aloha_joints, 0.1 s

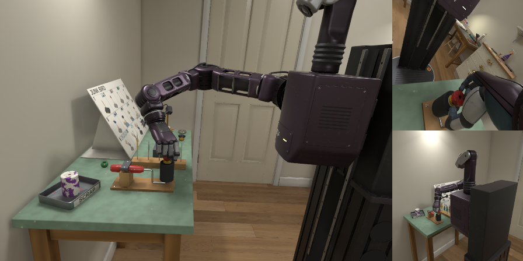R joints 95 30 -107 88 134 -72 -90, 439 -40 95, 0 1 -100, -70 71 1, 22, tips 14 15 91, 13 63 92, 5 36 63, -8 34 55, -18 33 50. Torso joints 604. Base. Camera 338 602 400, 3 -95 -30, -100 -5 7
[1.665, 0.532, -1.865, 1.531, 2.338, -1.257, -1.566, 0.28, 0.014, 0.015, 0.091, 0.013, 0.063, 0.092, 0.005, 0.036, 0.063, -0.008, 0.034, 0.055, -0.018, 0.033, 0.050, 0.604, 0.000, 0.000, 0.000]

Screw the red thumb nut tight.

[1.667, 0.531, -1.867, 1.533, 2.336, -1.253, -1.561, 0.22, 0.014, 0.020, 0.091, 0.014, 0.058, 0.092, 0.005, 0.036, 0.063, -0.008, 0.034, 0.055, -0.018, 0.033, 0.050, 0.604, 0.000, 0.000, 0.000]
